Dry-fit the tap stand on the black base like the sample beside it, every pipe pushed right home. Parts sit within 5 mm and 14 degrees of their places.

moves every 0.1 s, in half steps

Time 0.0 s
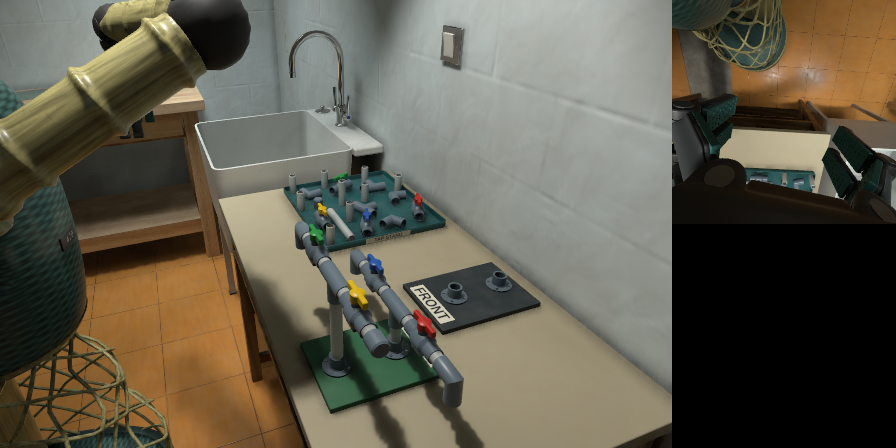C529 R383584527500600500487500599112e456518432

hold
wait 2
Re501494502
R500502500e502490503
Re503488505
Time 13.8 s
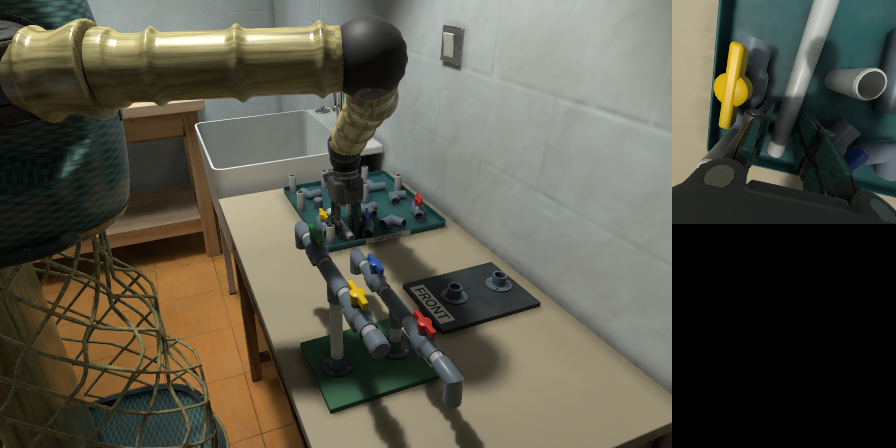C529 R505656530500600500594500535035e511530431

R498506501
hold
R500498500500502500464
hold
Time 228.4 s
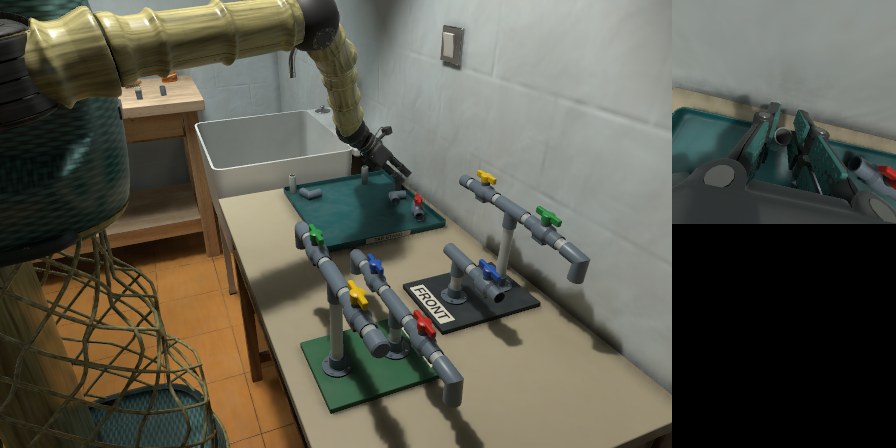C529 R549643596567571522531500405021e487523498

R503438466505502504500
R504442432510504508500
R509448406515506514500
R511456393517508518500e545430385
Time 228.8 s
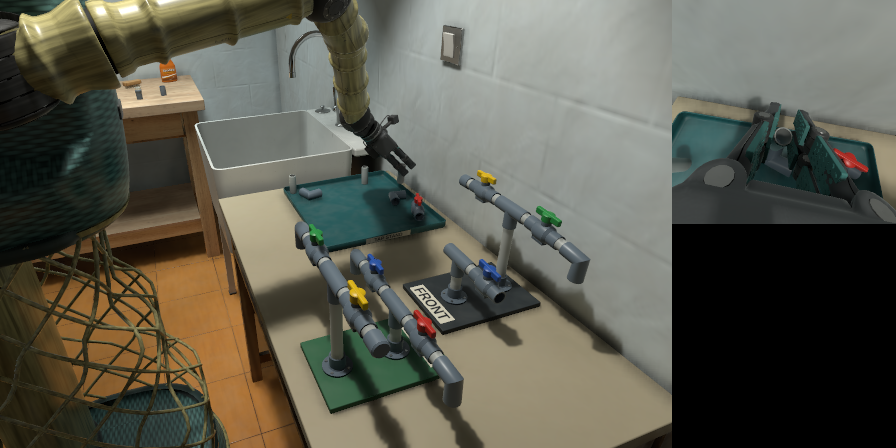C529 R550631580563573525527510404021e494509484

R510460392518508519500
R507464391517508518500
R511466389519510517500
R511468386520510518500
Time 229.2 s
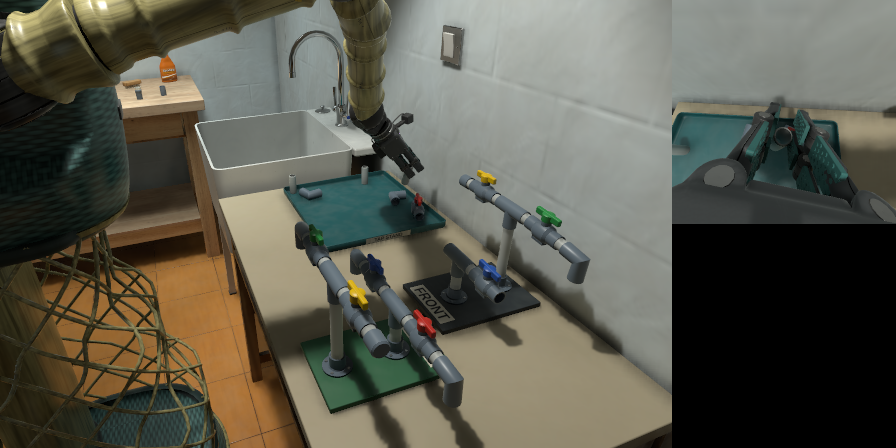C529 R552623557556576532519526405021e502498457

R511470386518508519500e521474359
R511470386518508519500e513476357
R511470386520510518500e507484356
R511474389520508518500
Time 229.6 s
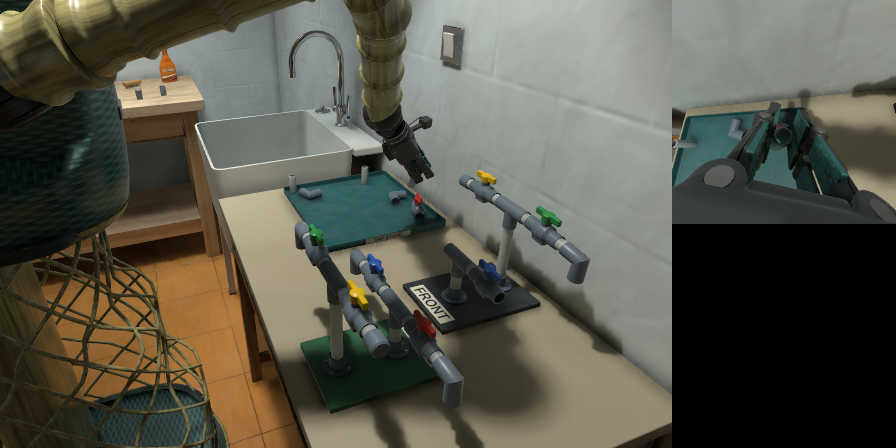C529 R554617533548578540508541409021e506494426

R511476389519508517500
R511478389517508518500
R512478388517508518500
R514476387520510518500e468480388
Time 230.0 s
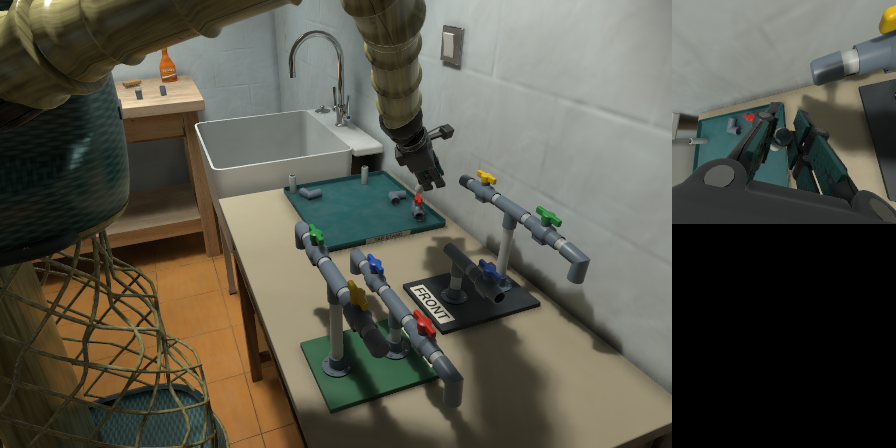C529 R556612509541578548497554416021e503492397

R511480386520510518500e463472403
R514482387517508518500e460460421
R513484390517508518500e460440452
R513484390517508518500
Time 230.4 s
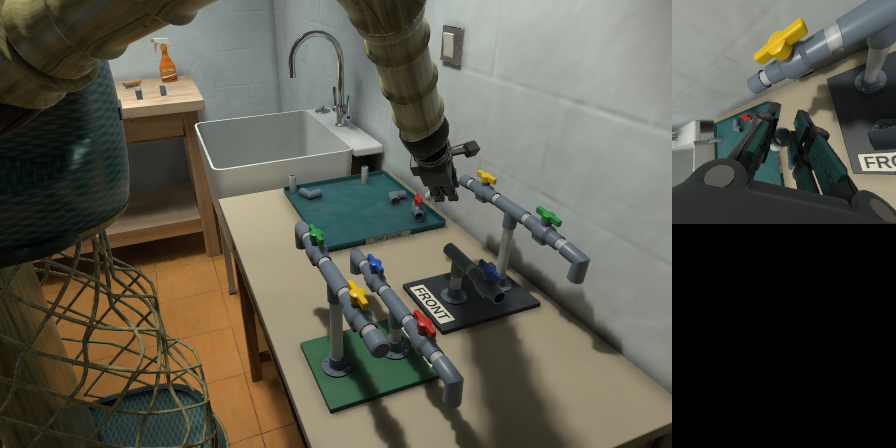C529 R559609485534574557484565425021e495485379

R515486389517510518500
R517486385517510518500
R518488382517510518500
R519490384516508516500
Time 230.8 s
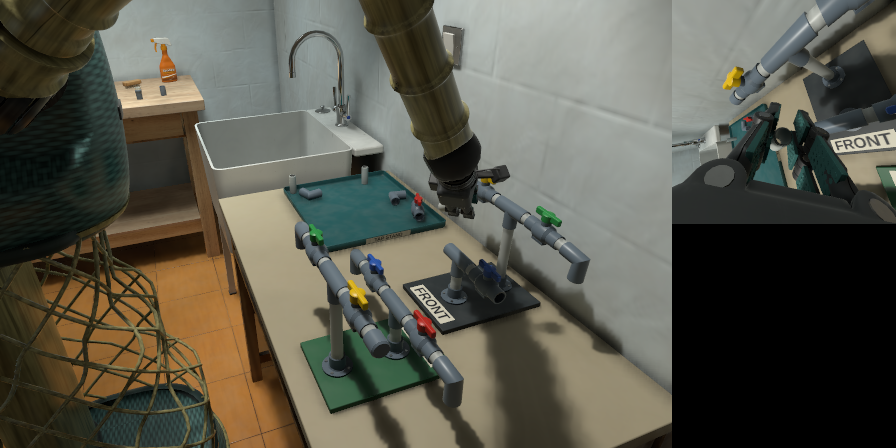C529 R562606460529570565470572437021e488469382

R520496388516508516500
R521500390517508518500
R522504389517508518500
R523508391517508518500
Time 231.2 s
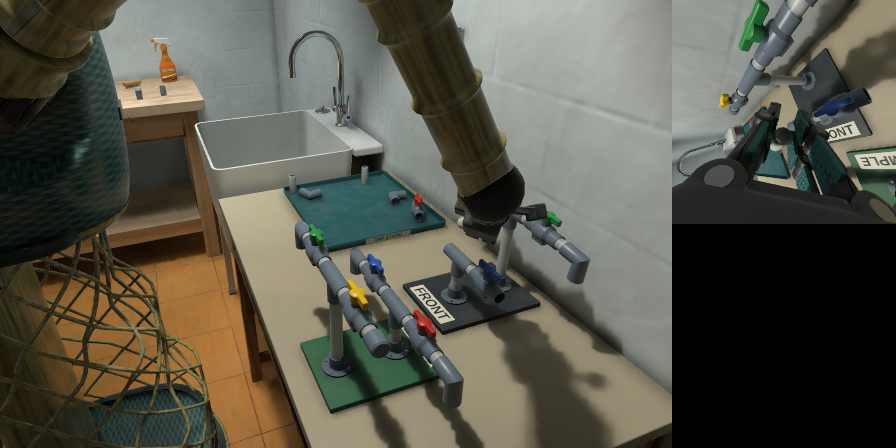C529 R567606436525564573458575449021e486469378

R524516392519510517500
R527524393519510517500
R530538398519510517500
R535552410519510517500
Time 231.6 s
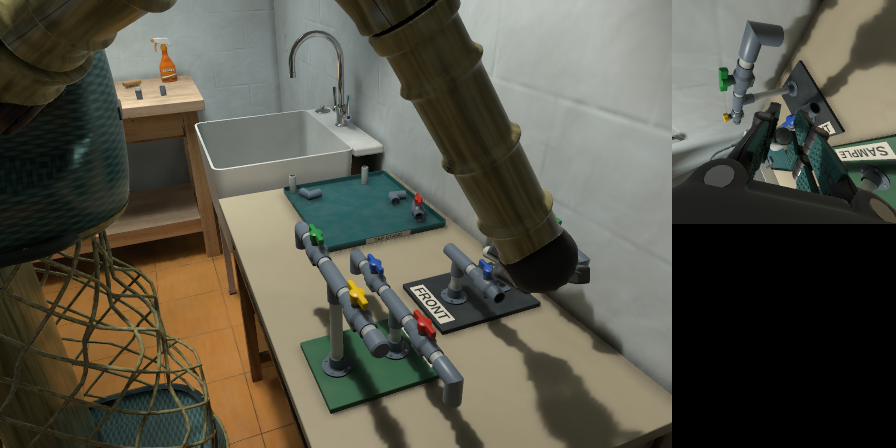C529 R572611416522557579446575461021e489480370

R538570435518510515500
R539584460518508515500
R533588485515508514500
R527584507514508512500
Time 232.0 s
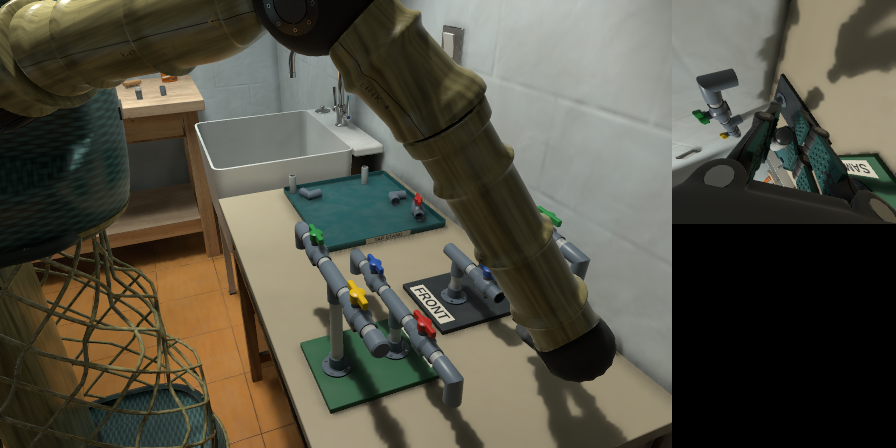C529 R581630405520548585434571475021e496503368

R517562518509508507500
R511542519504506502500
R505518513503504501500
R501504509
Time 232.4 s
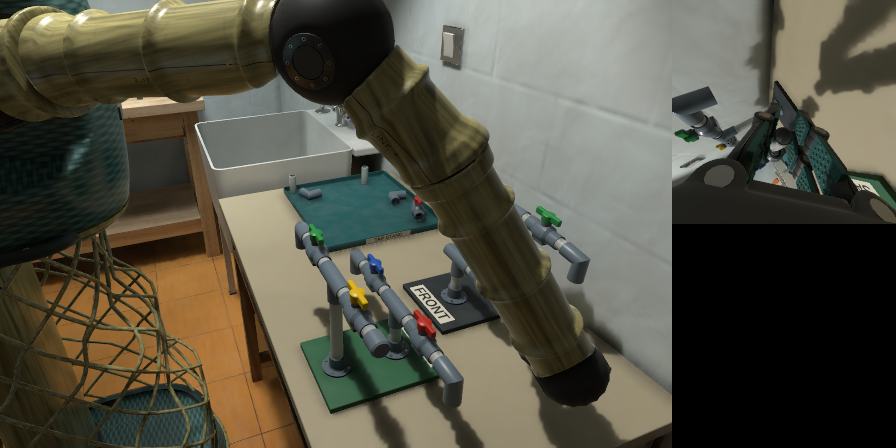C529 R583638408522545587432570480021e499515369

R499500505500500500500
R499498503
hold
hold
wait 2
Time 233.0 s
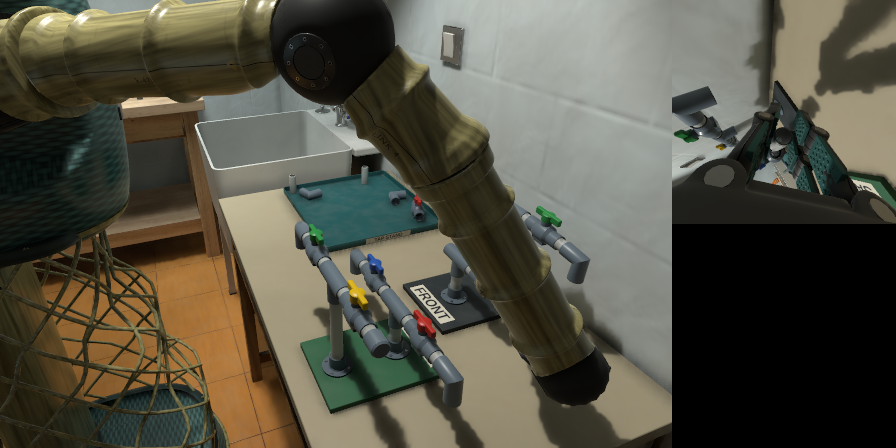C529 R583638408521545587432570480021e499515370

hold
R498498504
hold
hold
hold
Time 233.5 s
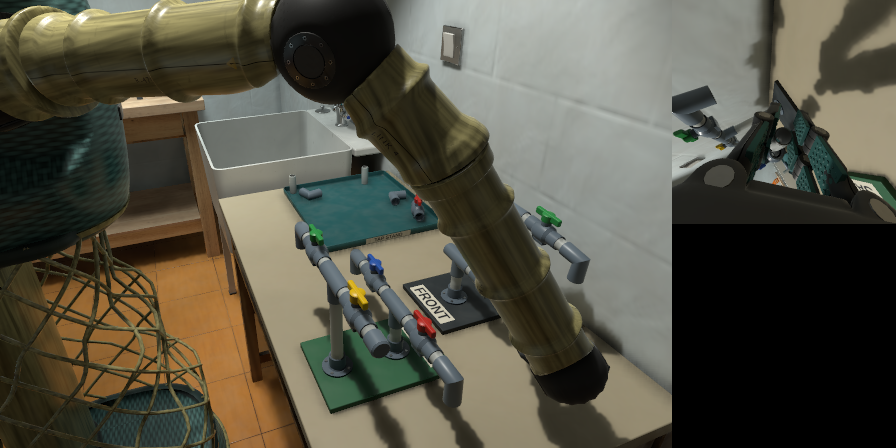C529 R583638409521545587432570480021e499515370

R489498504500498500500
R482498509499496498500
R483496510499496498500
R487496513
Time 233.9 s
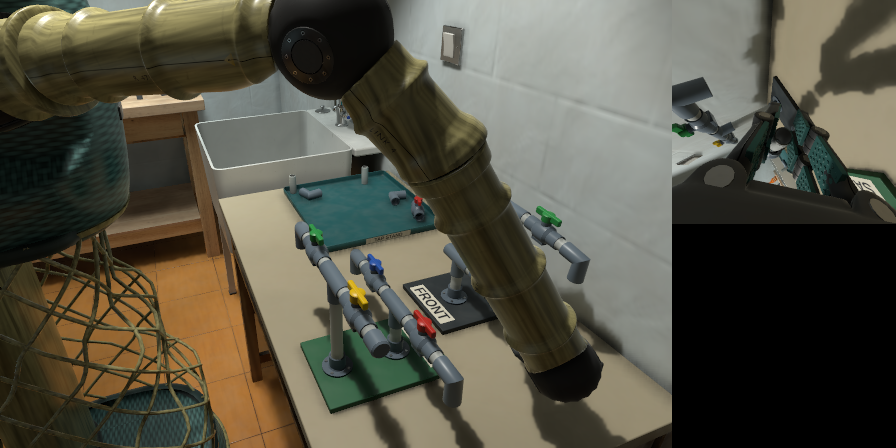C529 R581638410520545587433571479021e499514369

R490498515498498501500
R494498513
R496496512
R494498510
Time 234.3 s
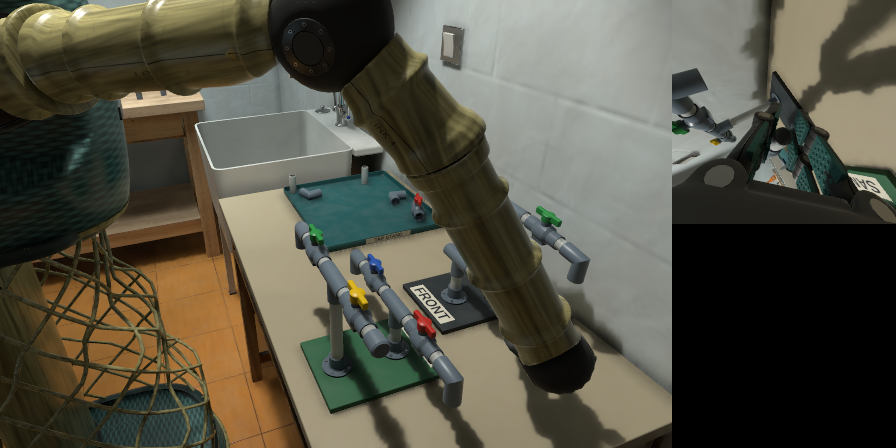C529 R579637412519546587433570477021e499512370

R495498508
hold
hold
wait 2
R497496507500502500500
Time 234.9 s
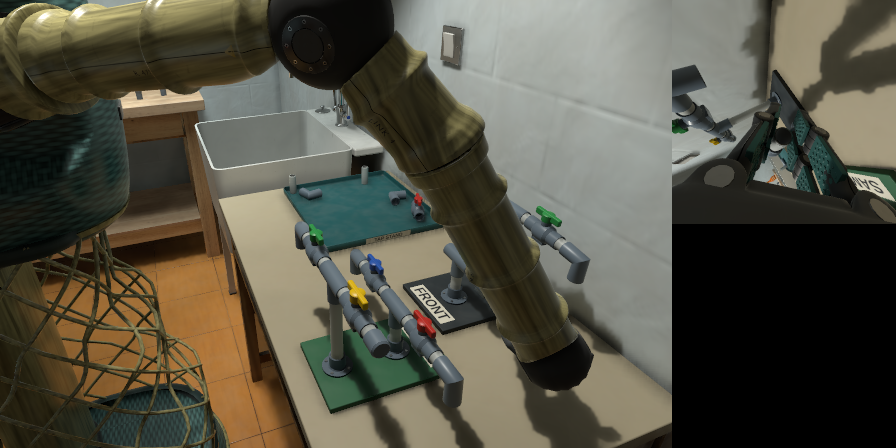C529 R578637413519546587433570477021e499512370

R493494511500504500500
R493490516496502498500
R494486517493500497500
R496484521493498497500
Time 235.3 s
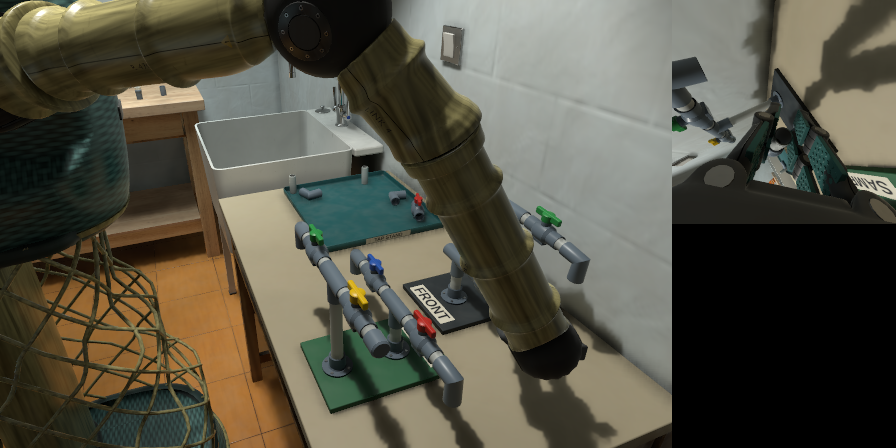C529 R577636416521548585433571477021e498508370

R493488520492498498500
R496492516
R496494512495498499500
hold
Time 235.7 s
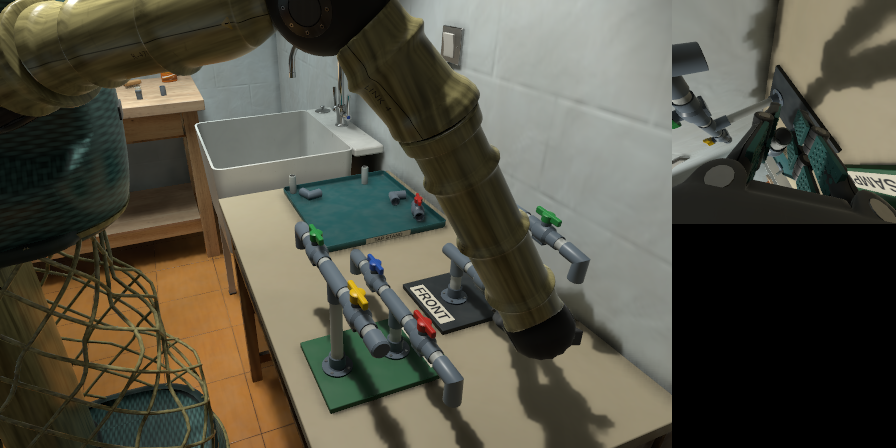C529 R577634419521552583434570473021e498504372

R499496505
hold
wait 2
R498502504503500501500
R498504504505500501500
